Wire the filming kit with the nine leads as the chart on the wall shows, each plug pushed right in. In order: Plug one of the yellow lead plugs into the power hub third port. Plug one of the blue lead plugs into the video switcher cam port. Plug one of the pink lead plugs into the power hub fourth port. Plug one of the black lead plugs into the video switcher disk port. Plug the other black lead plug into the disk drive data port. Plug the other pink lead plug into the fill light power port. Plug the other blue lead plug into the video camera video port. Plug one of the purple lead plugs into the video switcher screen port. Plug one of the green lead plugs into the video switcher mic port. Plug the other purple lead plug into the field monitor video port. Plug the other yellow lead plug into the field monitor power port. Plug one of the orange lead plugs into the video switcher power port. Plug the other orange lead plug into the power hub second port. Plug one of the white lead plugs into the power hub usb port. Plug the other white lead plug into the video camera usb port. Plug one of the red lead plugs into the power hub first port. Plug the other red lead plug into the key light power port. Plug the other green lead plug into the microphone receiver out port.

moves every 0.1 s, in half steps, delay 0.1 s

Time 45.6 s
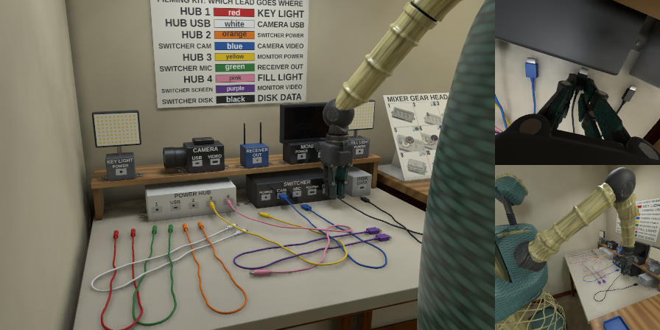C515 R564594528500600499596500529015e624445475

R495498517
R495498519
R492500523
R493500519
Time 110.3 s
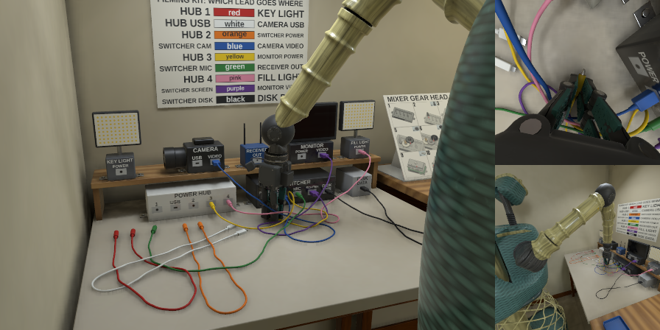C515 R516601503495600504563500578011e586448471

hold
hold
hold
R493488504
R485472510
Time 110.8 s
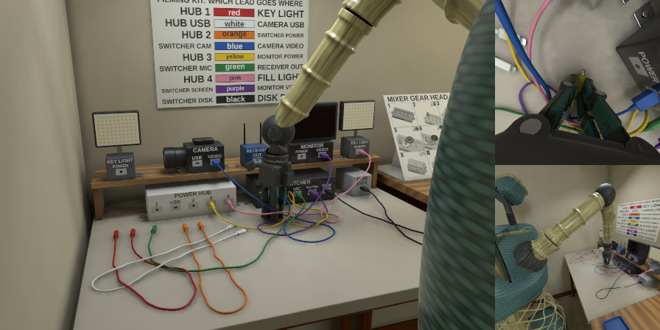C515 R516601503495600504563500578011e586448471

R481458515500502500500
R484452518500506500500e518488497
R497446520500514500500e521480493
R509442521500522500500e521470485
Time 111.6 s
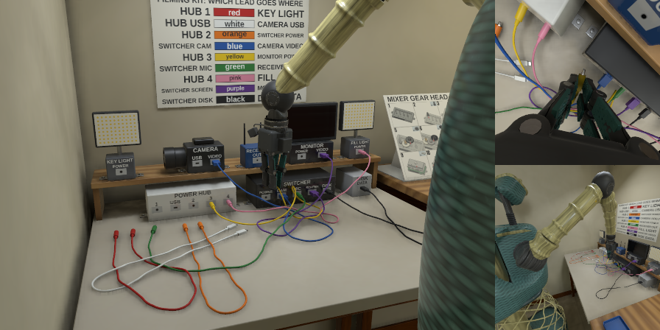C515 R518579512496600505581501559011e594438466

R558466524501526498500e535476485
R559474525500522500500
R563482526500520500500
R565484527501518498500
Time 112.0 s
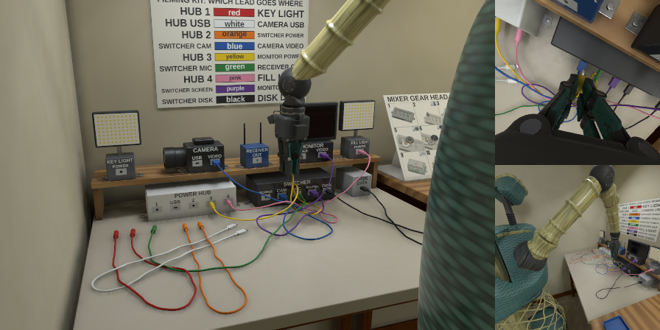C515 R531572517497600506591501541011e603432463

R563486528501516498500
R558486531501514498500
R546490536500510500500e535506508
R532496540500506500500e529514514
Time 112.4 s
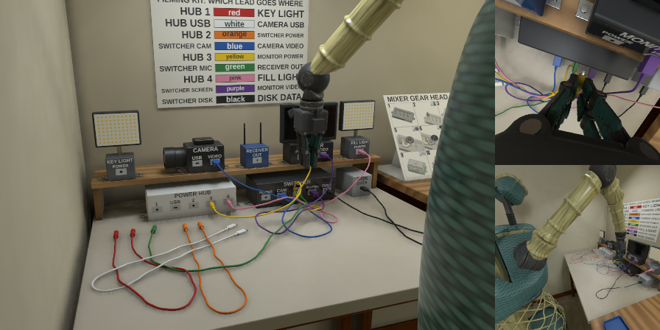C515 R544569524498600506595500531011e611429461

R521500535
R512498524501500498500
R504496509
R500498500
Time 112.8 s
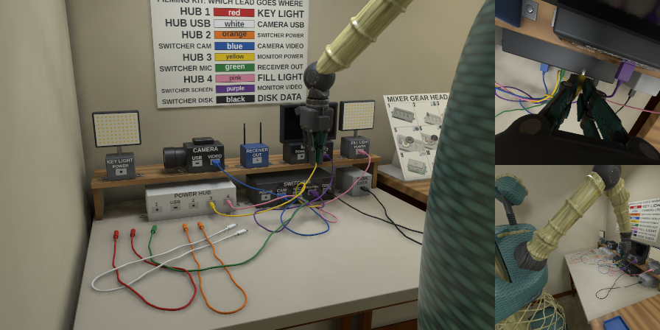C515 R548569531498600506596500529011e615432464

hold
hold
hold
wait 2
R489498511
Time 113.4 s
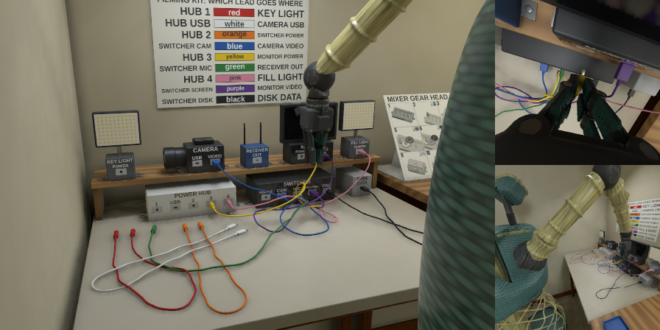C515 R549569530498600506596500529011e615432464

R479498521
R480500526
R487500523
R492498521
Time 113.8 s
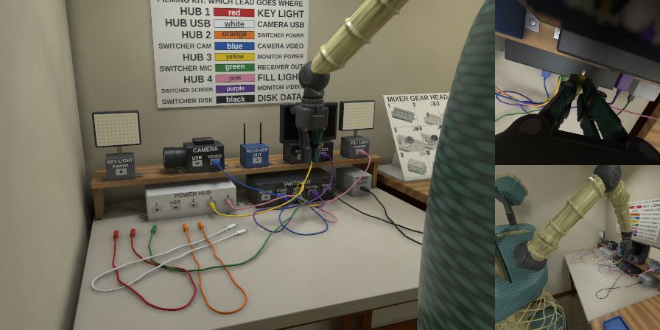C515 R545569534499600506596500529011e613434466

R495498519
R493498519
R492498521
hold
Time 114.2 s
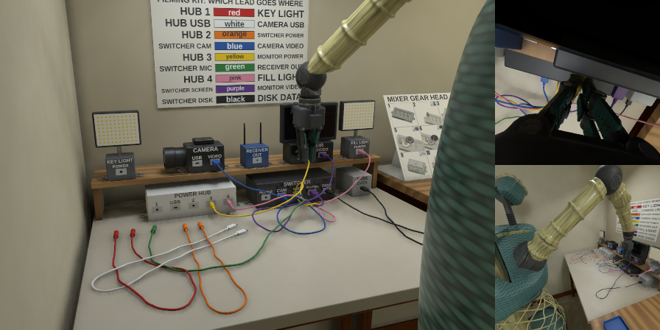C515 R544569538499600505596500529011e611437468

R497498512
R497498510
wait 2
R498498508
R499498504504500501513
hold
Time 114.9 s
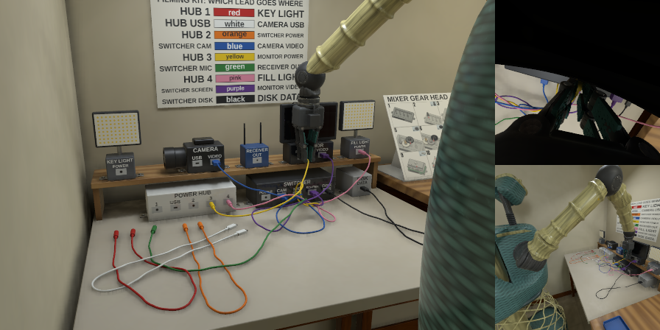C515 R544569539499600505596500529011e611437468

hold
hold
hold
hold
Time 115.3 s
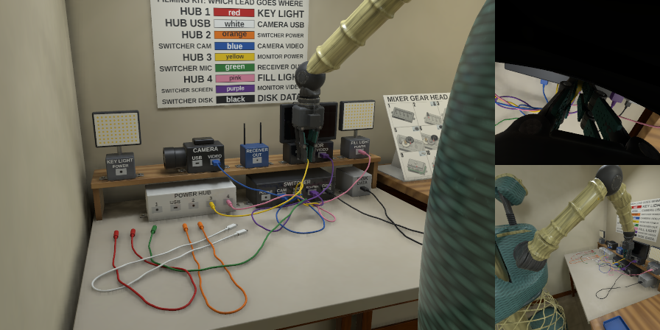C515 R544569539499600506596500529017e611437468

R499496498
R500482492
R503470482500500500505e520482487
R511468461
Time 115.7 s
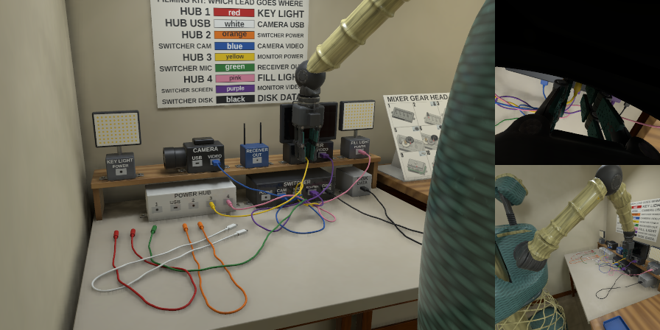C515 R544567539499600506596500529024e611436467

R517474438
R515482411
R506490391498500499521
R485494382498498499500e491454452
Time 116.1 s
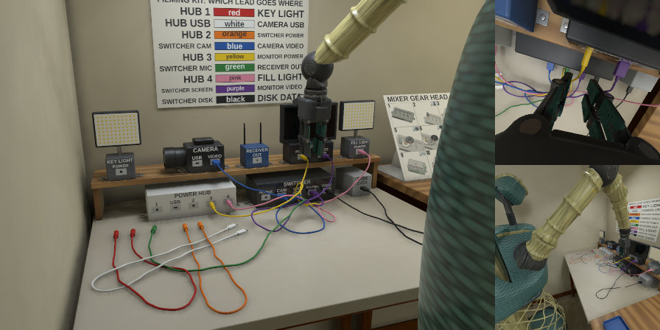C515 R547562526498600506596500529029e616427459

R464498384e471462455
R443504393496498499500e451472461
R423506404e435484471
R405510423496498499500e423498485
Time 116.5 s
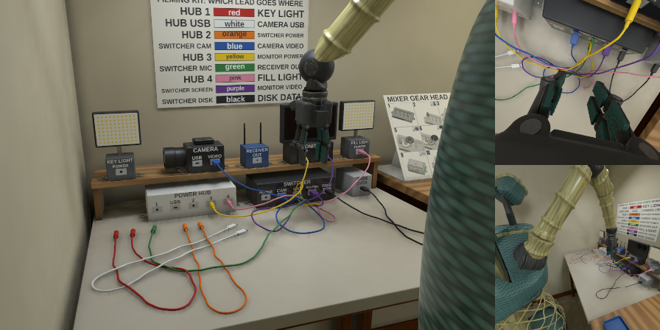C515 R540561501498600506595500530050e609418449

R391514444496496499500e414512497
R383518457496496499500e410524502
R380518462496498501500
R379520466496498501500
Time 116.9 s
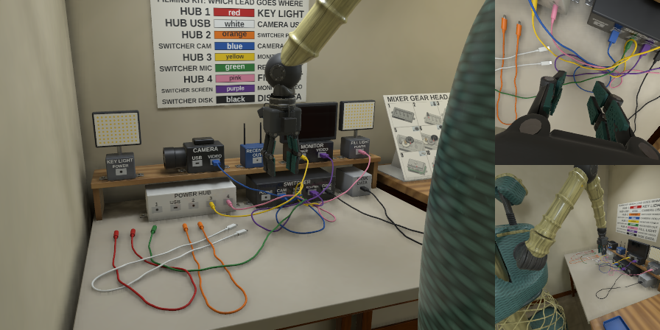C515 R517564488500600504595499532050e591419446

R380524470496496501500
R384538484e411552512
R392552499498498501500e415564520
R406564515e422572526
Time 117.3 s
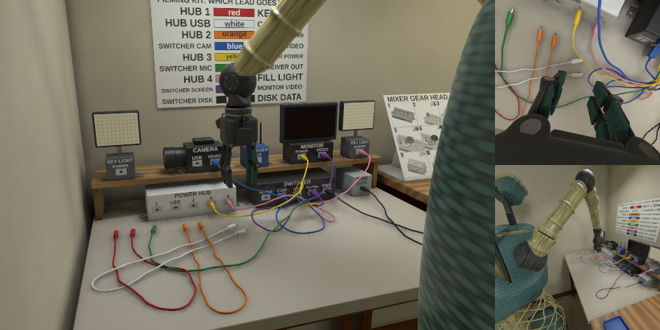C515 R494568482500600501594499534050e570428447

R419568523499498502500e432576529
R435560523
R450548521499498502500
R465532515
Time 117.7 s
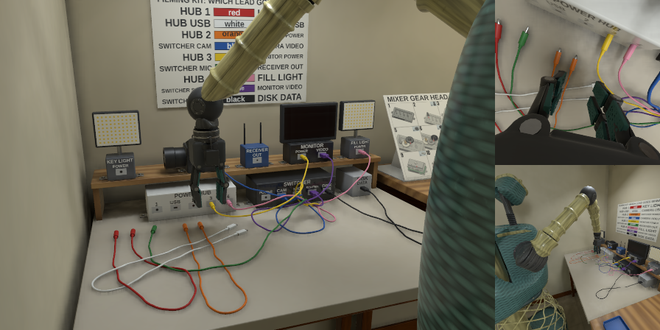C515 R474584486501600500594499535050e555444452

R478522511
R488510505
hold
hold
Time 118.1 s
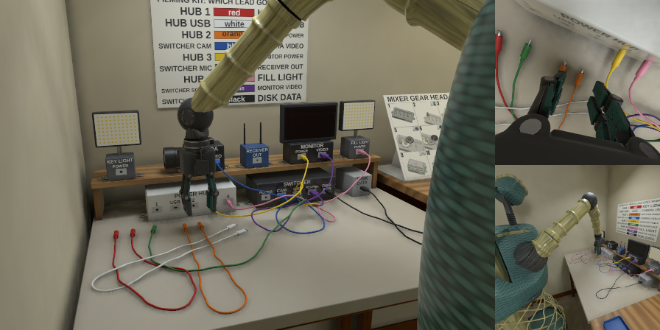C515 R468589488500600500594500535050e550450454

hold
R504520495500506500470
R505540489500512500500
R503550490500510500500
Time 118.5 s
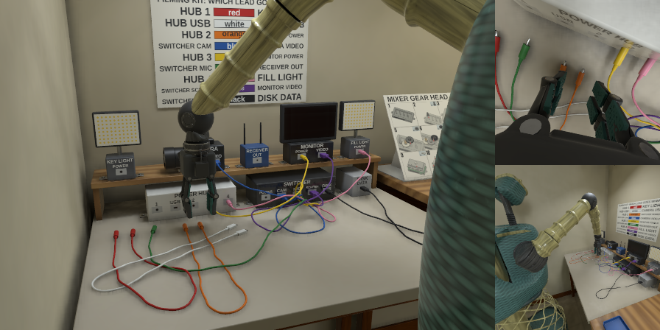C515 R469592488500600500595500532042e549450454

R502546494500506500500
R501536496
R501524498
R500510500
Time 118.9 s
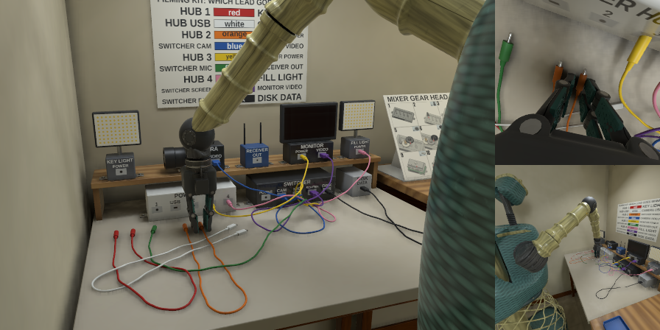C515 R469601486500600500596500529020e545455454

R500504500
hold
R500504500500500500480
hold
hold
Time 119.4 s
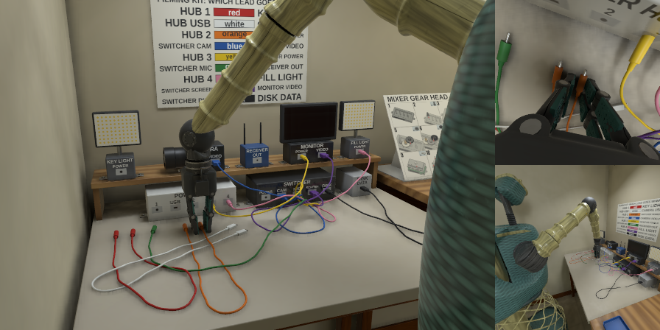C515 R469601486500600500596500529017e544456454

hold
hold
hold
R501484498e508490502
R501462496e518476497
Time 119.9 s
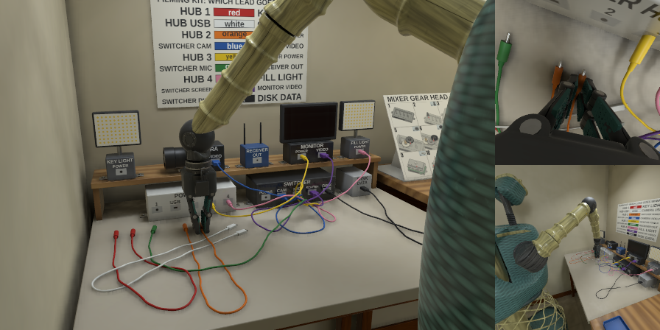C515 R469601486500600500596500529011e544456454

R504438493e524460488
R510424486e530448483
R517412484e537438479
R525410484e546438478
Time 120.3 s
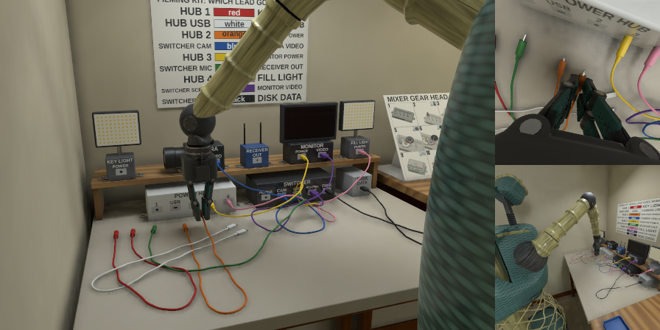C515 R470589485500600500596500529011e550447452

R541418493e556440485
R562434503e564446493
R582458517e572456504
R598480528e575468513
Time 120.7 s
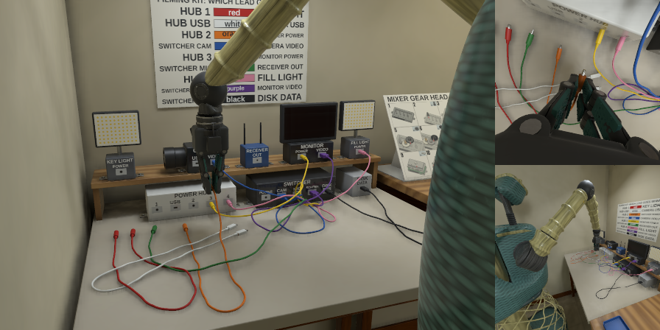C515 R479572483499600500596500529011e562434448

R602490535e576476519
R599494538e573482521
R589498546e566492523
R576502557e555502526
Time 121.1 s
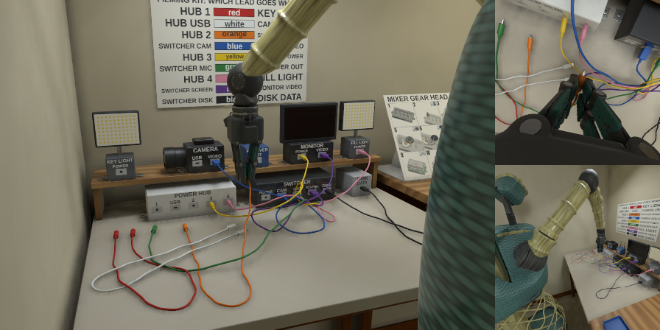C515 R501569490499600500596501529011e579428451

R558508566501500498500e543514531
R547514569e533522532
R537522560e520526531
R526530547e510526530
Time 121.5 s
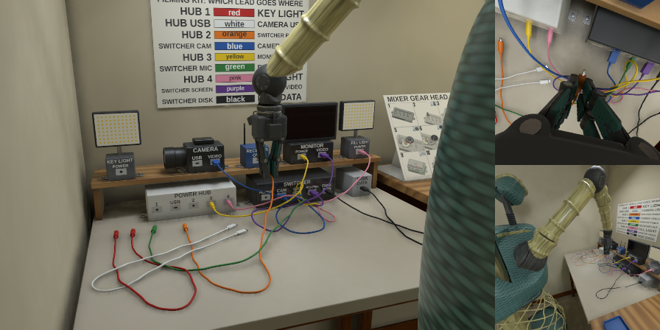C515 R515571504500600499596500529011e590430458

R515542527
R506550510
R502552501
R501552498
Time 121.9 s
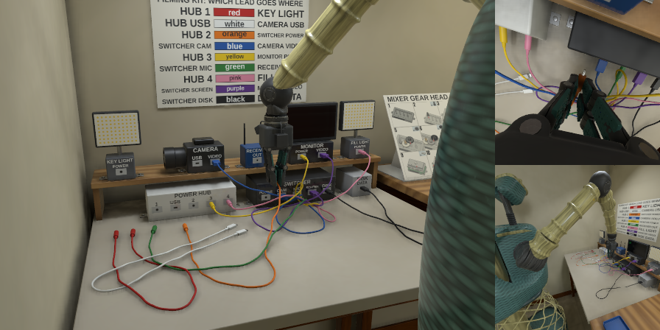C515 R519580511500600499596500529011e589436464

R501550498
R500548500
R500538500
R501526498
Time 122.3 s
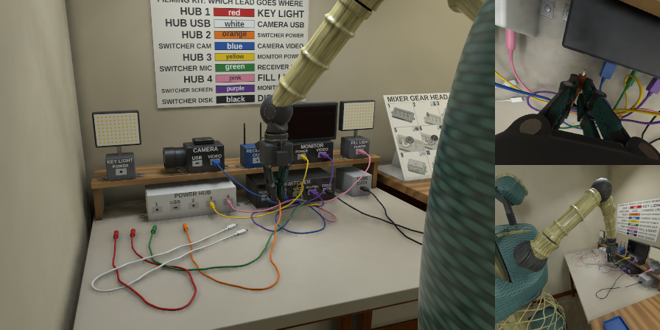C515 R519591511500600500596500529011e584442467

R501512498
hold
hold
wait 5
R490500507e502508507
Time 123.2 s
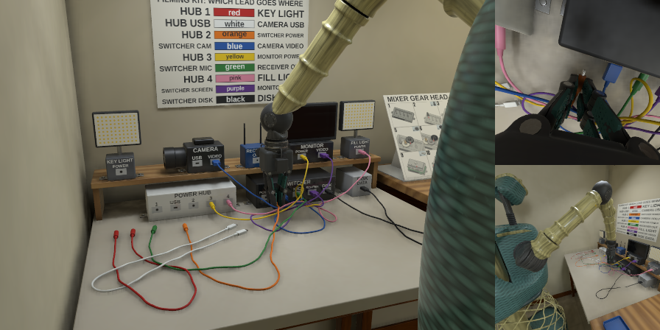C515 R519595511500600500596500529011e583444468

R481500515
R482500520
R488498520
R493498517
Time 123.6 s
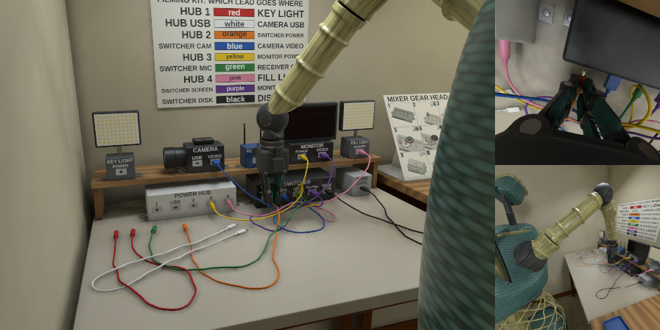C515 R516595514500600500596500529011e582446469

R495500517
R495500519
R494500521
hold
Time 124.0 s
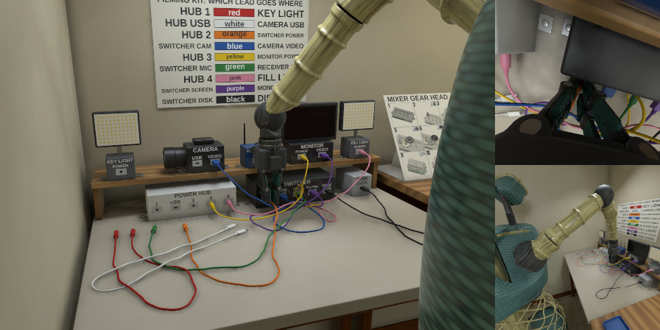C515 R516594516501600499596500529011e582448471

hold
hold
R498500508
R499500504502500501513
hold
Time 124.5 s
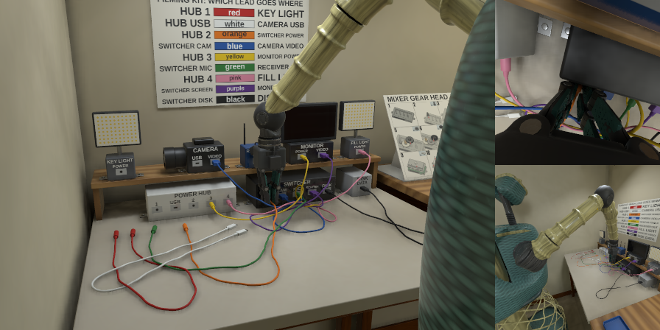C515 R515595517501600499596500529011e582449471

hold
hold
R499494498
R500482494
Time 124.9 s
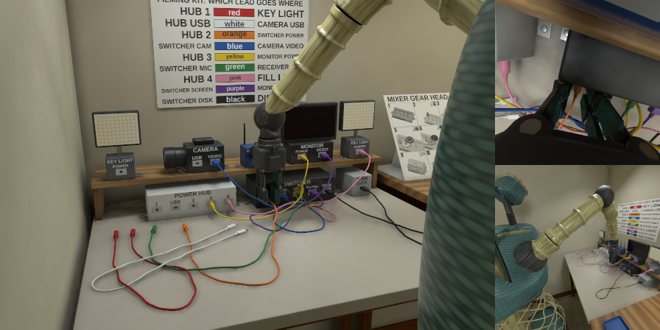C515 R515595518500600500596500529024e582449471

R503466488500500500504
R504440485
R505420483e533450472
R500408477e534446466
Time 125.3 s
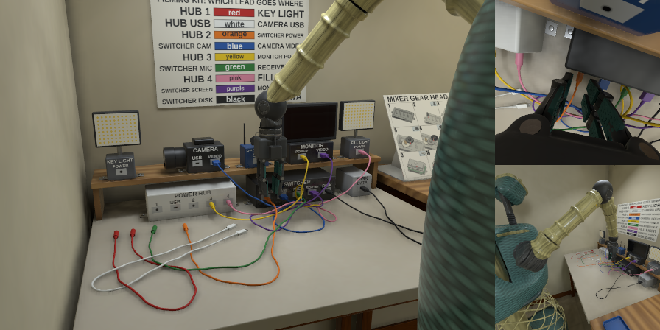C515 R516585516500600500596500529028e585443468

R494410469e527446462
R479430450e508452458
R463454431500500500522e485462458
R446478420e463474461
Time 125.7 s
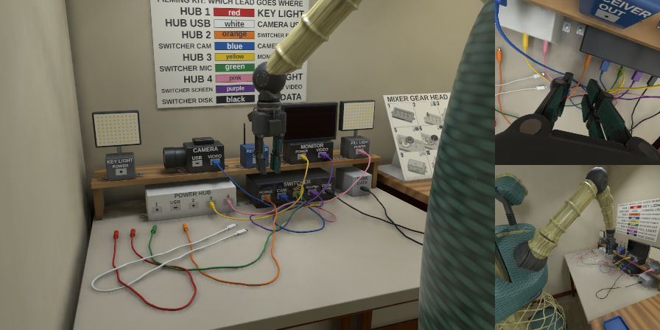C515 R513568507500600500596500529028e590431459

R430492422e445486466
R417504433e433502473
R407512447e427516479
R402516458e423526485
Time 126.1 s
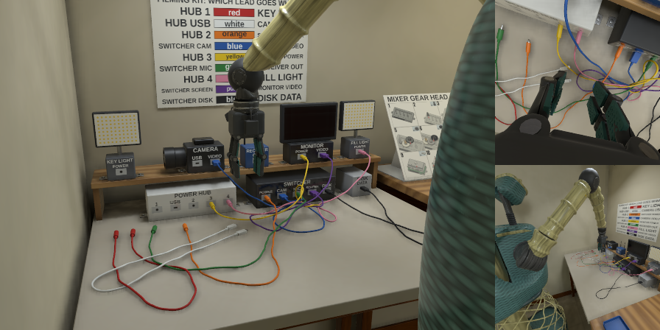C515 R496566491500600500596500529050e578428451

R398518465e422532489
R400526472e423540493
R406538480
R422552490
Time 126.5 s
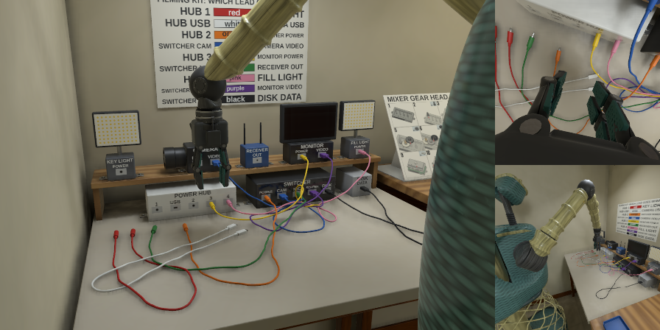C515 R474572484501600500596499529050e561435448

R437562501500498500500
R454562508
R466554509
R479538509
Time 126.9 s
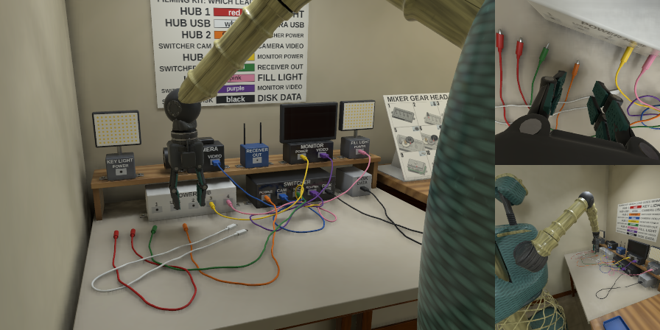C515 R461584484501600500596499529050e546448449

R488524505
R495510503
hold
hold
